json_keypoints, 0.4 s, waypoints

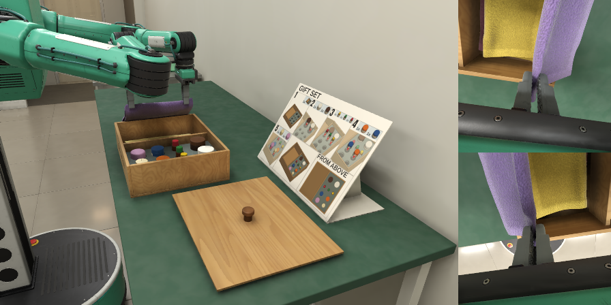R 397 -90 181, 0 0 -100, 0 -100 0, 5. L 594 -94 177, 0 1 -100, 0 100 1, 9. Base. Camera 277 -1309 544, 34 84 -42, 93 -37 1
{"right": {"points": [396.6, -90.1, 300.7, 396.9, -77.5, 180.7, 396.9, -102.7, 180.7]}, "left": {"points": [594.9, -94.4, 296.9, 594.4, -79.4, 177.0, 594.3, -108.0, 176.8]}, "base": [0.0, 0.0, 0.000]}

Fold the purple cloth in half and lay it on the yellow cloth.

{"right": {"points": [396.1, -122.0, 271.6, 396.7, -109.6, 151.6, 395.8, -133.8, 151.6]}, "left": {"points": [594.2, -123.7, 269.0, 594.5, -110.4, 149.0, 593.0, -136.2, 148.9]}, "base": [-0.2, -0.5, 0.000]}
